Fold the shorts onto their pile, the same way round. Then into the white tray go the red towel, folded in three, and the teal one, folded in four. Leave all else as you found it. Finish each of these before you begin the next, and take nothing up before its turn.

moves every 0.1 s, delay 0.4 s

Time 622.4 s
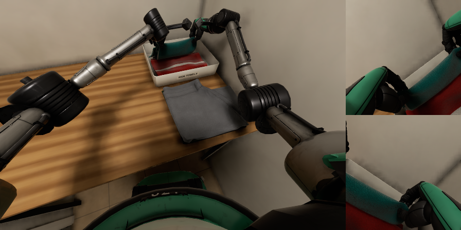C559 R528577417481593531468464588004t516543623i521562626m503562626r487553622l472555609e560561301 L486574397501593537518536409003t516459623i520440626m504441625r487448622l472446609e433550293 E493549

R501504495498500499500 L502506495499500500500
R501503495 L502505495498500499500
R502504495 L502505495
R502505495499499500500e506501498 L501506495498500500500
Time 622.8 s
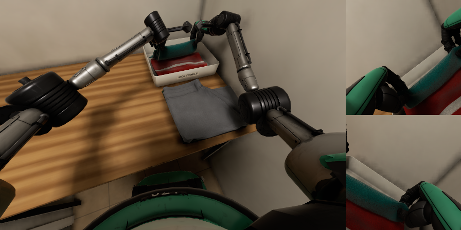C559 R529579414481594529468466589004t516543623i521562626m503562626r487553622l472555609e561563300 L487576395501594535517534408003t516459623i520440626m504441625r487448622l472446609e432550293 E493549

R501504495498499500500 L501506495
R502503496498500499500 L502505496499500500500
R502505495498500499500 L502506495498500500500
R502504495 L502505495
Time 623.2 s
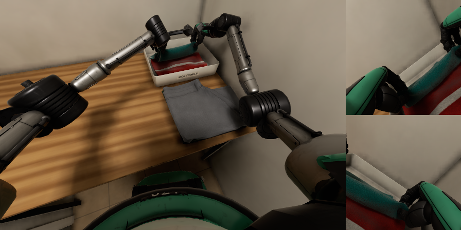C559 R529581412482595527468468589005t516543623i521562626m503562626r487553622l472555609e562565299 L488579393502595533518532407003t516459623i520440626m504441625r487448622l472446609e432551292 E493549

R501504495499500499500 L502505495498500499500
R501504495498500499500 L501506496498500499500
R501505496 L501505496498500500500
R502505496498500500500 L501505495498500500500
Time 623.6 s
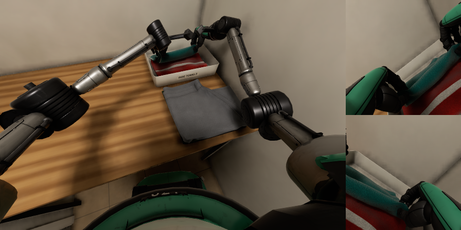C559 R530584410483595525467471590005t516542623i521562626m503562626r487553622l472555609e564566298 L489582391502595530518529406003t516459623i520440626m504441625r487448622l472446609e432553292 E493549

R502504495498500499500 L502505495498500499500
R502504495498500499500 L502506495498500499500
R501505495498499499500 L502506495498500500500
R501504496498499499500 L501505496498500500500
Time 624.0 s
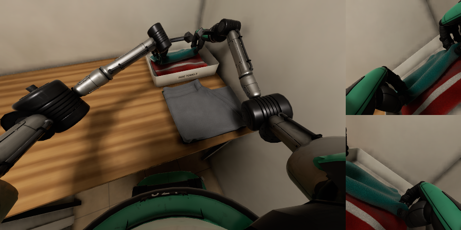C559 R531586409484596523467473590005t516542623i521562626m503562626r487553622l472555609e564567297 L489585389502596528518527405003t516459623i520441626m504441625r487448622l472446609e432554291 E493549

R501503497498500500500 L501504497498501500500
R501502497 L501503497
R501502498499500500500 L501502498
hold
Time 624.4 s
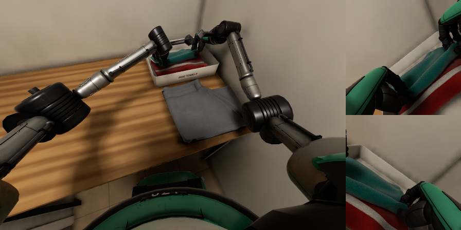C559 R531588406485597520466476591005t516542623i521562626m504562626r487553622l472555609e565568296 L490587387503597525518524405003t516459623i520441626m504441625r487448622l472446609e432555291 E493549

hold
hold
hold
hold
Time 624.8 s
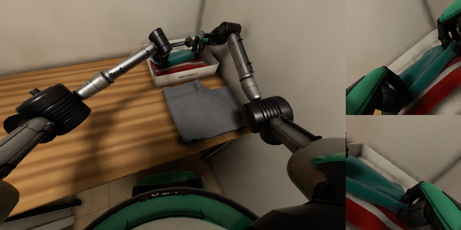C559 R532589406485597518466478591005t516542623i521562626m504562626r487553622l472555609e566568296 L490589386503597524517523404003t516459623i520441626m504441625r487448622l472446609e432556291 E493549

R500500499 L500499499
R500500498 L500500498
R501500498 L500501498
R501501497500500499500 L500501498
R501501497 L500501497499499500500
R501501497 L501501496
R501501497 L501501496
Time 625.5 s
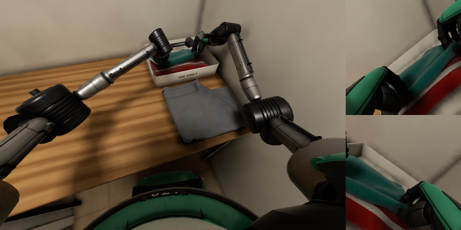C559 R532589405485597518466478591005t516542623i521562626m504562626r487553622l472555609e566569296 L491589385503597524517523404003t516459623i520441626m504441625r487448622l472446609e432556291 E493549

R501502497 L501501497
R500501497
R500500498501500500500 L500500498
hold
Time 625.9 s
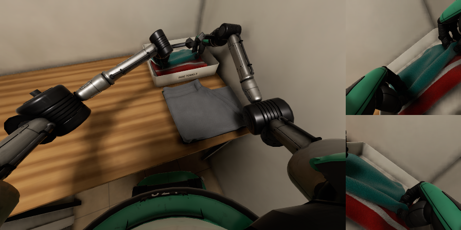C559 R532590404486597518466478591005t516542623i521562626m504562626r487553622l472555609e566569295 L491589384503597523518522404003t516459623i520441626m504441625r487448622l472446609e432556290 E493549

hold
hold
hold
hold
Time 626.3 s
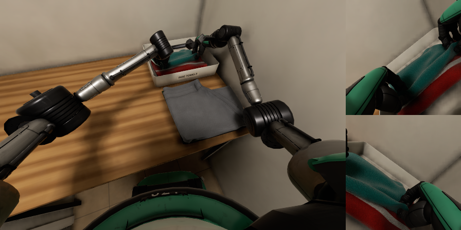C559 R532590403486597519466477591005t516542623i521562626m504562626r487553622l472555609e567571294 L491590383503597523518522404003t516459623i520441626m504441625r487448622l472446609e431557290 E493549

hold
R500499500499500500500t502522490i499482494m501490496 Lt502478490i500517493m500507497r500499500l500499500
Rt501515493i499486495m501492497r500502500l500502500 L501499500t501492497i501508497m500503499r500496500l500496500
Rt499502499i499493498m501496498r500505500l500505500 L501499500499501499500t500504501i501502499m500501500r500494500l500493500
Rt498491501i499500499m500500499r500509500l500507500 Lt499509501i501497499m500497500r500492499l500493500
Ri500499499m500499499r500506500l500506500 Lt499506501i500500499m500499500r500496500
R500499500499500500500t499489501i500504499m500504499r500507500l500507500 Lt499509500i501495500m500494500r500493500l500493500
Ri500503500m500502500r500503500l500504500 Lt499504500i500498500m500498500r500497500l500497500
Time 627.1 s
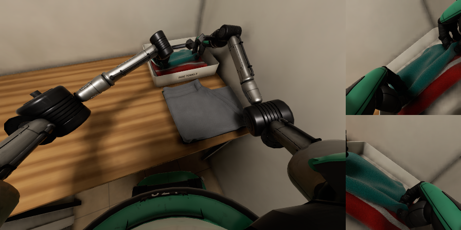C559 R532590403486597518466478591005t516541623i522561626m504562626r487555621l472556609e567570294 L491590384503597523518522404005t516460624i520440626m504441625r487445622l472443609e431557290 E493549

R499499501t500492500i500506500m500505500r500505500l500506500 Lt500505500i500494500m500494500r500494500l500494500
Rt500498500i500503500r500503500l500503500 L500499501t500501500i500498500m500498500r500498500l500498500
R500498500t500496500i500505500m500506500r500506500l500506500 L500499501499500500500t500505500i500494500m500494500r500494500l500494500
R500499500499500499500t500499500i500503500m500503500r500503500l500503500 Lt500501500i500498500m500498500r500498500l500498500
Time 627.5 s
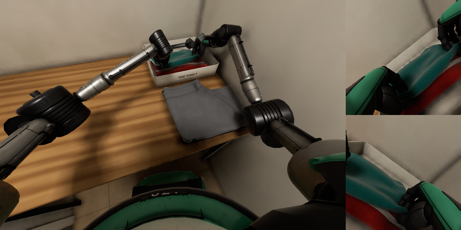C559 R532590403486598517466479592018t515530624i521563625m504563625r487564621l472565609e567570294 L491590384504597522517521404019t515471625i521437625m504437625r487437622l472435609e431557290 E493549

Rt500495500i500506500m500506500r500506500l500506500 L499499500t500506500i500494500m500494500r500493500l501493500
R500499500t500498500i500502500m500502500r500502500l500503500 Lt500501500i500499500m500499500r500498500l501498500
R500499500499500500500t500493500i500507500m500507500r500507500l500507500 L499499501499500500500t500506500i500494500m500494500r500494500l500494500
R500498501t500497500i500502500m500502500r500502500l500502500 L500498501t500502500i500499500m500499500r500499500l500499500
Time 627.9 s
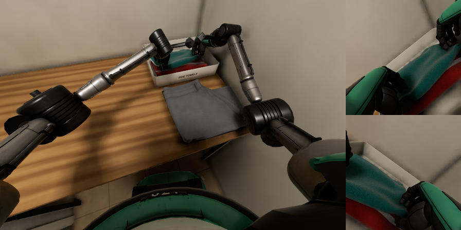C559 R532590404486598517466479592029t515525624i521569625m504569625r487569621l472571609e566570295 L491590384504598521517520404028t515475625i521432625m504432625r487432622l472430609e432556290 E493549

R499498501t500493500i500507500m500507500r500507500l500506500 L500498501t500507500i500494500m500494500r500494500l500494500
Rt500498500i500502500m500502500r500502500l500502500 L500498501499500500500t500502500i500499500m500499500r500499500l500499500
R500498500499500499500t500494500i500506500m500506500r500506500l500506500 L500498501t500506500i500494500m500494500r500494500l500494500
R500498501t501498500i500502500m500502500r500502500l500502500 L500497501t500501500i500498500m500499500r500499500l500499500
